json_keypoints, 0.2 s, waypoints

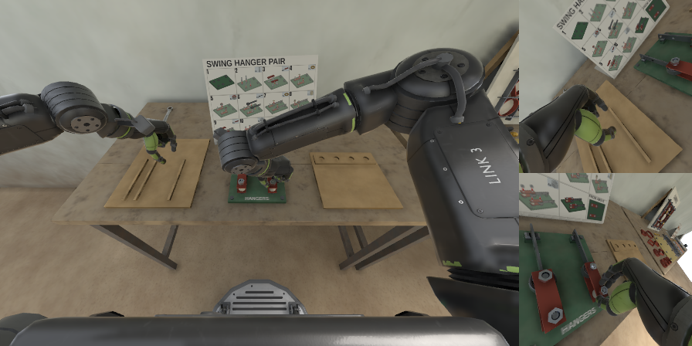R 414 -35 52, 1 -4 -100, 64 -77 4, 20, tips 16 29 124, 24 64 125, 6 66 126, -10 42 59, -22 40 53. L 466 267 113, 0 0 -100, -97 26 0, 22, tips 15 -21 124, 15 -72 125, 7 -44 74, -10 -40 66, -21 -39 59. Base. Head 0 50. Camera 99 2 463, 64 0 -77, 0 -100 0
{"right": {"points": [411.9, -30.7, 171.7, 400.5, -19.6, 51.1, 426.5, -50.6, 52.5], "thumb": [15.6, 29.4, 123.7], "index": [23.9, 63.6, 124.8], "middle": [6.1, 66.1, 125.8], "ring": [-10.4, 42.4, 58.6], "little": [-21.7, 39.5, 52.8]}, "left": {"points": [466.1, 267.4, 233.1, 445.8, 272.8, 113.2, 486.0, 262.1, 113.1], "thumb": [14.7, -21.2, 124.0], "index": [15.2, -71.9, 125.2], "middle": [6.7, -43.6, 74.1], "ring": [-9.9, -40.3, 66.3], "little": [-21.1, -38.9, 59.4]}, "base": [0.0, 0.0, 0.000], "head": [-0.001, 0.871]}

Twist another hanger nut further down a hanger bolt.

{"right": {"points": [407.8, -35.3, 171.7, 390.8, -34.3, 51.1, 432.2, -39.9, 52.5], "thumb": [15.6, 28.5, 123.8], "index": [23.9, 65.5, 125.8], "middle": [6.1, 66.4, 125.8], "ring": [-9.9, 40.8, 65.1], "little": [-21.5, 40.1, 58.0]}, "left": {"points": [466.2, 266.6, 233.1, 446.0, 272.0, 113.2, 485.9, 261.4, 113.1], "thumb": [14.6, -20.9, 124.0], "index": [15.3, -70.8, 125.2], "middle": [6.6, -43.7, 73.6], "ring": [-9.9, -40.4, 66.3], "little": [-20.9, -38.8, 59.4]}, "base": [0.0, -0.4, 0.000]}
